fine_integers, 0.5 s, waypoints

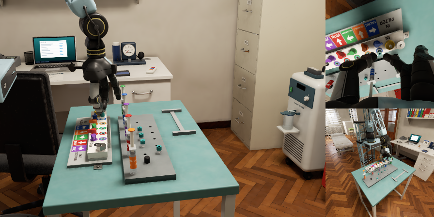R 484 -121 86, 2 6 -100, 44 89 6, 16, tips 0 -20 174, 30 103 173, 0 19 177, -30 100 173. Camera 395 -1228 466, 25 91 -34, 96 -27 -1
48359,-12134,8647,7122,30474,954,1594,0,-1980,17360,3034,10311,17342,0,1944,17715,-3035,10048,17341

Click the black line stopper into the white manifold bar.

50240,-19397,17751,11246,29180,920,2331,0,-2363,17544,3034,12386,15721,0,2160,17798,-3034,12438,15722
